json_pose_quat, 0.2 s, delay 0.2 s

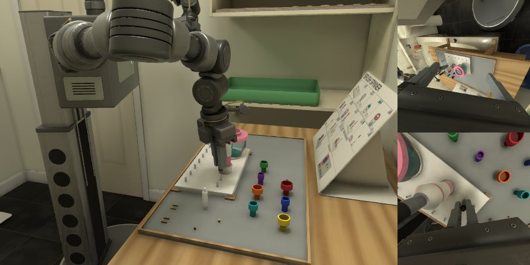R 450 -329 79, 11 8 -99, 56 -83 0, 12. L 340 136 331, -6 -59 -80, 51 67 -53, 110. Base. Camera 420 -1072 440, -3 94 -35, 100 3 -2
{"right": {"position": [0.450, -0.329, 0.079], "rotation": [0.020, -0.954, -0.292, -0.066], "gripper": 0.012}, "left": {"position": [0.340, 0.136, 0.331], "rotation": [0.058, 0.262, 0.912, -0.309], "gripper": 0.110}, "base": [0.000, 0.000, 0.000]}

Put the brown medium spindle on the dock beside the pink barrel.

{"right": {"position": [0.450, -0.329, 0.063], "gripper": 0.007}}
